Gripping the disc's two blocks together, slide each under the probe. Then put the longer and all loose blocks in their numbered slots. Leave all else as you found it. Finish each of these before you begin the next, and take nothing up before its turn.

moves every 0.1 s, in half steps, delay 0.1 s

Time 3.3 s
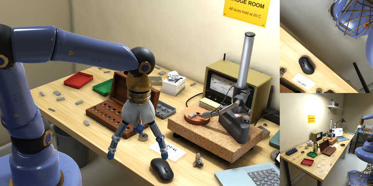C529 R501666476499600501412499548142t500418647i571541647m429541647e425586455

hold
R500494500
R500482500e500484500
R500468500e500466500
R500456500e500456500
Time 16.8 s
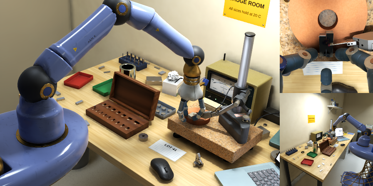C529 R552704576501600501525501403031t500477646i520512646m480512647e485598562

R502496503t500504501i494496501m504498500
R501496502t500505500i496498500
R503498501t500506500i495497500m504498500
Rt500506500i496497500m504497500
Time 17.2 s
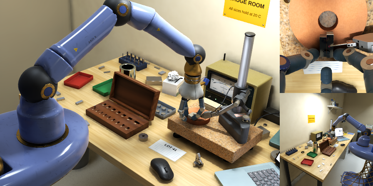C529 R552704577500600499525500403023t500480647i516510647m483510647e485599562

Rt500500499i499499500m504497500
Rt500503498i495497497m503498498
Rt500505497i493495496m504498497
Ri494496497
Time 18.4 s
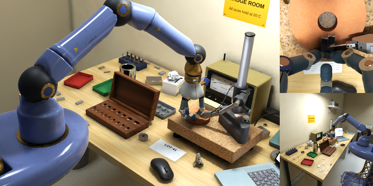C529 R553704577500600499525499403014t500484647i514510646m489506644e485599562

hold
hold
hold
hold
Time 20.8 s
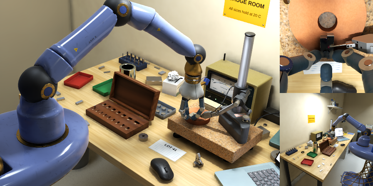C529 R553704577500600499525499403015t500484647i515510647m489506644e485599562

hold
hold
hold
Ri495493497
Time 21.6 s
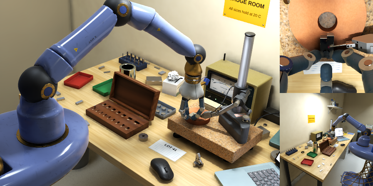C529 R553704577500600499525499403015t500484647i515509647m489506644e485599562

hold
hold
hold
hold
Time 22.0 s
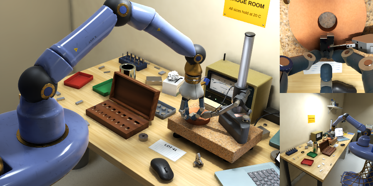C529 R553704577500600499525499403015t500484647i515509647m489506644e485599562

hold
hold
hold
hold
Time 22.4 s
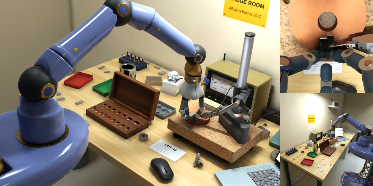C529 R553704577500600499525499403015t500484647i514509647m489506644e485599562

hold
hold
Rt500504498
hold
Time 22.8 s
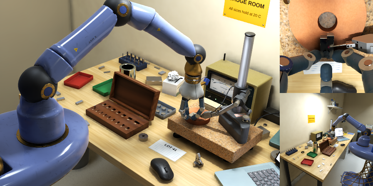C529 R553704577500600499525499403015t500484647i514509647m489506644e485599562

hold
R501500497
R502500496
R504500495
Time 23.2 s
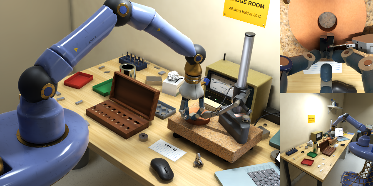C529 R553704577500600499525499403015t500483647i514509647m489506644e485599562

R506500494
R506500494
R505500497
hold
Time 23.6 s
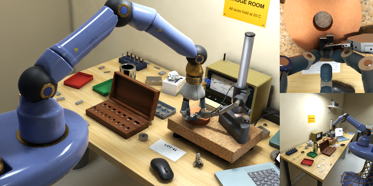C529 R554704576500600499525499403015t500483647i514509647m489506644e486599562

hold
hold
R498500501
R495500503
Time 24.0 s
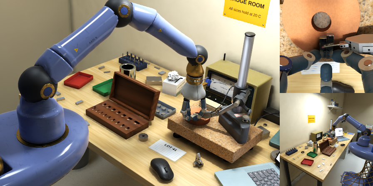C529 R554704576500600499525499403015t500483647i514509647m489506644e486600562

R494500506
R493498507
R493500507
R493500507
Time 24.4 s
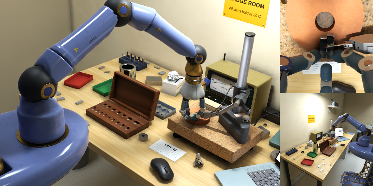C529 R553704577500600499525499403015t500483647i514509647m489506644e486599562

hold
hold
hold
hold
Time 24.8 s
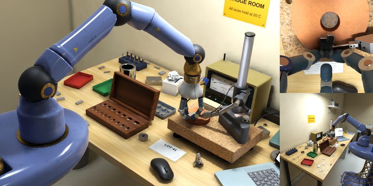C529 R552704578500600499525499403015t500483647i514509647m489506644e485599563

R497500502500498500500
R493500507500496500500
R493500512500492500500
R496500515500490500500
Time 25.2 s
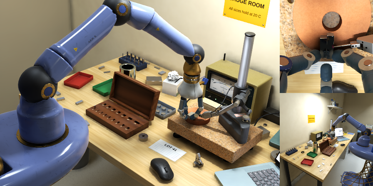C529 R551704578500600499526499403015t500483647i514509647m489506644e485599563

R495500518500492500500
R495500518500492500500t500504499i497495498
R498500511t500501500i499498499
R501500504t500499500i503499501m499500500
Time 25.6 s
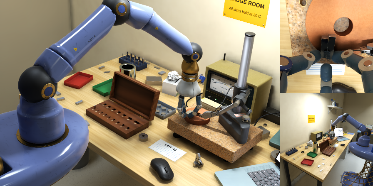C529 R550704581500600499532499405014t500483647i512510646m489506644e484599564

Ri504500501m499501500
Rt500499499i505500501m498501500
Rt500498499i506501500m497502500
Rt500495500i510503501m494504501
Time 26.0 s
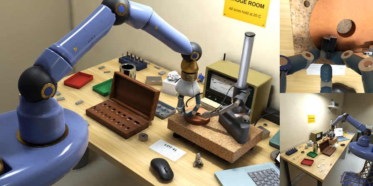C529 R550703582500600499533499406016t500481647i512510646m489506644e484599564

Rt500489500i517506501m488507502
Rt500487500i523508501m485508502
Rt500491500i525508502
Ri524507502m493504501
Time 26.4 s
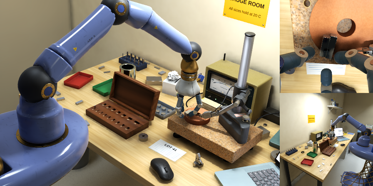C529 R550703582500600499533499406036t500470647i517515644m478513646e483598564

Ri521504502
R503504505i520499502
Ri519497502
Ri519496502
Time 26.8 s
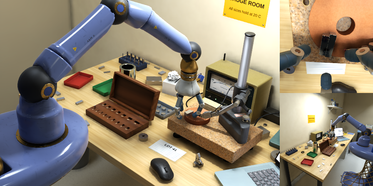C529 R550703582500600499532499405053t500466647i527524644m471516646e483598564

Ri519495503
Ri520494503
Ri520493503
Ri520492503
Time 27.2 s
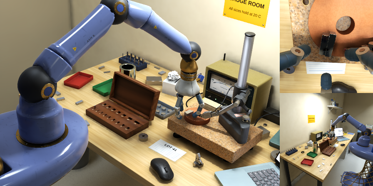C529 R550703581501600499532499405053t500466647i527523645m471517647e483598564

Ri520491503
Ri519493503
R506504508499496503500i519492502
R506490508499494503500
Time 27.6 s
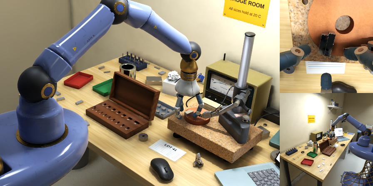C529 R550703581501600499532498405053t500466647i527522647m471517647e483598564

R507476510501490502500i520491501
R507470514503478501500i519490501
R509472521503464501500i518488500
R507480514501454502500i492500499
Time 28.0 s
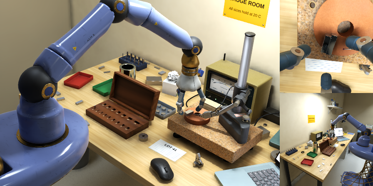C529 R551698584500600499542499409060t500466647i544513648m471517647e483597564

R506486513499454503500i486502499
R506490513500462500500i487503499
R504494509500474500500i492503499
R501496504500486500500
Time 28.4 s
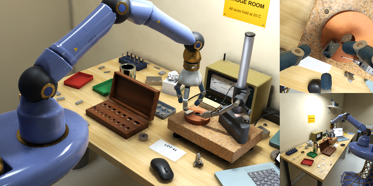C529 R552695586500600499567499426053t500466647i532515647m471517647e484597562

hold
hold
hold
R501514502502512499500
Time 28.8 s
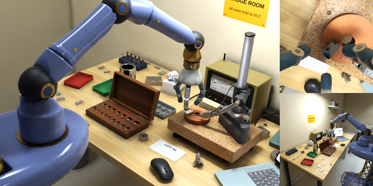C529 R552695587500600499570499429052t500466647i530517647m471517647e484597562

R502526503503524501500
R502528503503520501500
R501526502500512500500
R500522500
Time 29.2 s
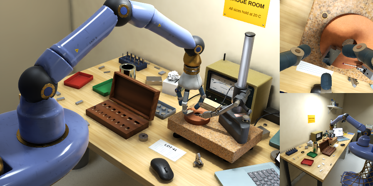C529 R552700587500600500561500421052t500466647i530517647m471517647e485599563

R500520500
R500512500502500499500
hold
hold
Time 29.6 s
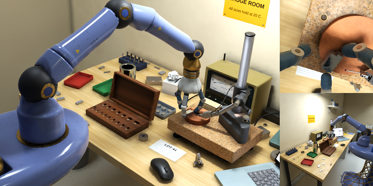C529 R552704587500600500560500420052t500466647i530517647m471517647e486601564

Rt500504500i497498500m502499500
Rt500509500i492495500m507496500
Rt500504500i497498500m503499500
Rt500505498i494496498m507496498
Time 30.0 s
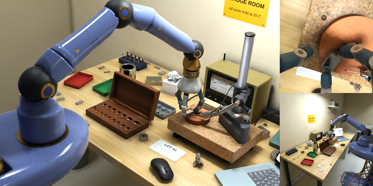C529 R552703587500600500560500420042t500472647i525515647m474515647e486601564

Rt500506498i492496497m508496497
Ri492496497
Ri493497498
hold
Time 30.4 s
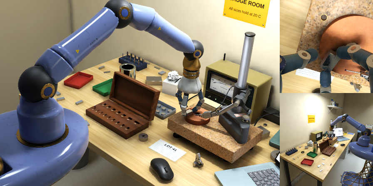C529 R552703587500600500560500420034t500478645i523512646m476512646e486601564

hold
hold
hold
hold
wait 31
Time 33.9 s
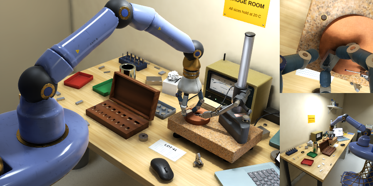C529 R552703587500600500560500420033t500478645i523511646m476512646e486601564

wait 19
R498478501500498500500
R494458502497494499500
R480458506494476494500
R464472514490456492500
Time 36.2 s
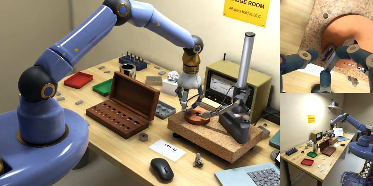C529 R551698588501600499563499422033t500478645i523511646m476512646e484599563

R451484523483438492500
R443488526477426491500
R438490526476422492500
R437490528472422494500
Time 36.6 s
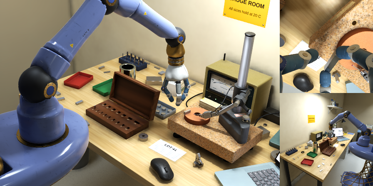C529 R541694592511599489591486462033t500478645i523511646m476512646e474591566

R437490528469422497500
R437494528467424500500
R437496528465424502500
R438500526463426505500
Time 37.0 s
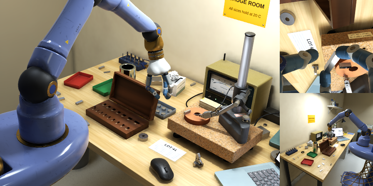C529 R527693597523595477596483523033t500478645i523511646m476512646e462587571

R440500525461430507500
R440502525458430509500
R440502525454430511500
R445502522454434514500
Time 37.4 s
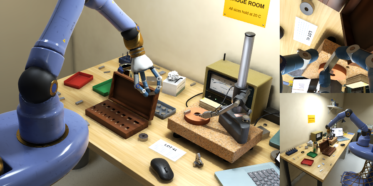C529 R515693603534587465569502572033t500478645i523511646m476511646e453587576

R449504522453436517500
R448508523452436518500
R442516524448438520500
R436524526447440521500
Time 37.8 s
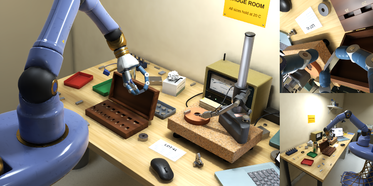C529 R503693607544578455525538589033t500478645i523510646m476511646e447591581

R434534527446444524500
R431542526444446525500
R433546525446452524500
R437546525451458523500
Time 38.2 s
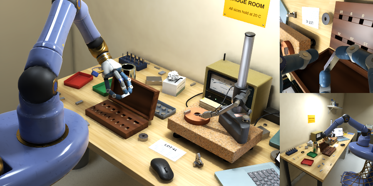C529 R489701613553565445481572567033t500478645i523511646m476511646e442602590

R453552519462470518500
R472556512476482511500
R486552504490490507500
R496542501
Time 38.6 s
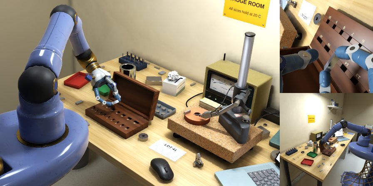C529 R480712616557557441461582541033t500478645i523511646m476511646e438617596

R499524498
hold
R502500499
hold
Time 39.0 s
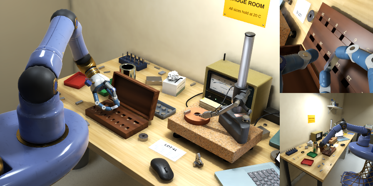C529 R480716616557558441460582541033t500478645i523511646m476511646e437622598

hold
hold
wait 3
R494514499499498498500
R492526498
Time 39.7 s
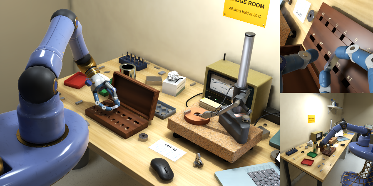C529 R480716616557558441460582542033t500478645i523511646m476511646e438622598

R493526497
R497518499500498500500
Rt500498500i497501499m505500499
R500500500t500494501i501503500m501502500
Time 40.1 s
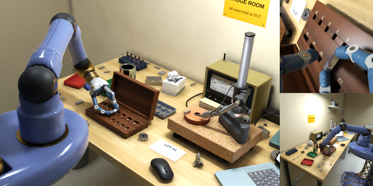C529 R479721616558557442460582540033t500478645i523511646m476511646e436626599

Rt500491502i503505501m498504501
Ri503504501m497504501
Rm497503501
Ri502503500
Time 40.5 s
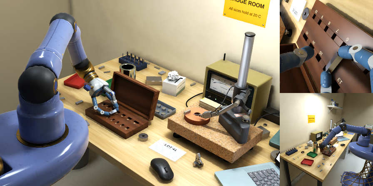C529 R479721616558557442460582540043t500470647i525514646m475514646e436625598

R500498500i502503500
R499480498505502504500i502503500
R498464497513504506500
R496462493529510512500i501500500
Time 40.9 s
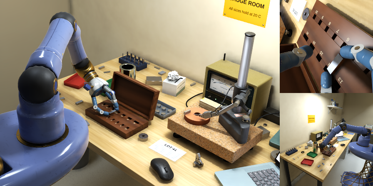C529 R479720616557558443459581542047t500469647i527516646m473516647e437623598

R493472490544518519500i500499500
R491476487550524525500m500499500
R493478486555526528500i499499500
R492480484555528533500
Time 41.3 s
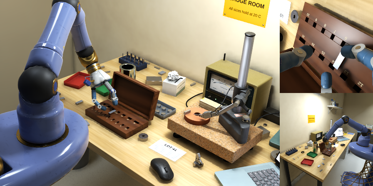C529 R477714614543579457457560567047t500469647i528516646m473516647e442602590

R492480484553532537500
R493482486546530537500
R494486487539528534500
R496490491529520526500
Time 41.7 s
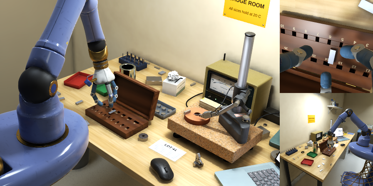C529 R474711612515598485465519591047t500469647i527516646m473515647e454585574

R498492494519514518500
R501496497509508511500
hold
hold
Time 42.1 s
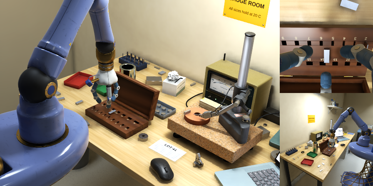C529 R473709611501600500474501597046t500469647i527516646m473515647e462581565

hold
Rt500497501i502501501m498502501
Rt500485504i513507504m488508503
Rt500468504i528516504m472517503
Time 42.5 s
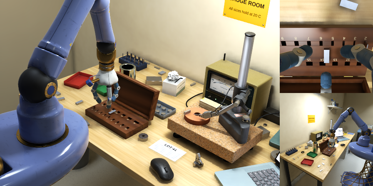C529 R473709611500600500474500597050t500467648i528516647m471516648e462581565

Rt500461500i537521500m463521500
Rt500467496i531518496m469518496
Rt500479495
hold
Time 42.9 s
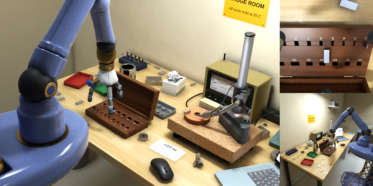C529 R473709611500600500474500597138t500423648i567538649m433538648e462581565

hold
Rt500499500
Rt500506500i498499500m502499500
Rt500514500i493496500m507496500
Ri490494500m510494500
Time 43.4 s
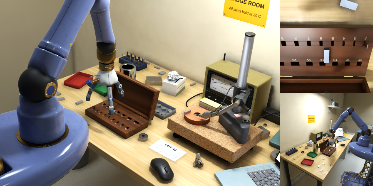C529 R473709611500600500474500597142t500419647i570540647m430541647e462581565

Rt500509500i491495500m510494500
Rt500506500i491495500m509495500
Rt500505500i497498500m503498500
Rt500505500i497498500m503498500
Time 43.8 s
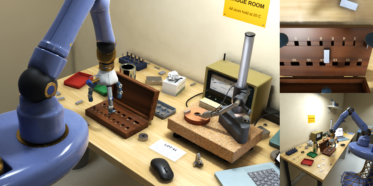C529 R473709611500600500474500597118t500433647i558534647m442533647e462581565

Rt500499500i497498500m503498500
Rt500500499
Rt500500499i501501500m499500500
Rt500503500i496498500m505497500
Rt500501501i499500500m501500500
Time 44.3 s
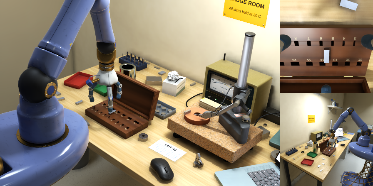C529 R473709611500600500474500597110t500437646i555532647m445531647e462581565

Rt500503501i497499500m503499500
Rt500501500i501500500m499501500
Rt500501500i499499500m501499500
Rt500506500i494496500m506496500
Rt500511500i491495500m509494500
Rt500510500i491495500m510494500
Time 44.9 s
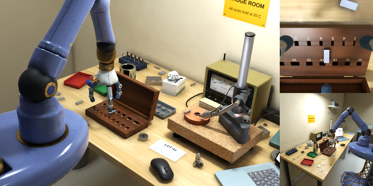C529 R473709611500600500474500597102t500441647i551530647m450529647e462581565

Rt500507500i491495500m504498500
Rt500504500i496498500m504498500
Rt500504500i496498500m503498500
Rt500499500i494496499m507496499
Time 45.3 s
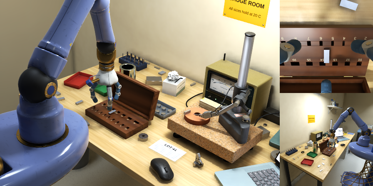C529 R473709611500600500474500597081t500451647i541524647m458524647e462581565

Rt500501500i498499500m502499500
Rt500504499i497498499m503499499
Rt500503500i498499497m502499497
Rt500507495i493496490m507496490
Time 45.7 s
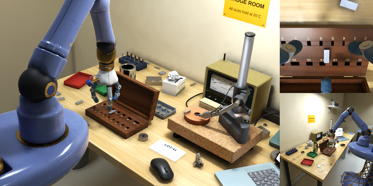C529 R473709611500600500474500597073t500454647i537522647m462522647e462581565

Rt500509491i491495487m510494487
Rt500512487i491495490m509495490
Rt500510491i497499495m503498495
Ri498499498m502499498
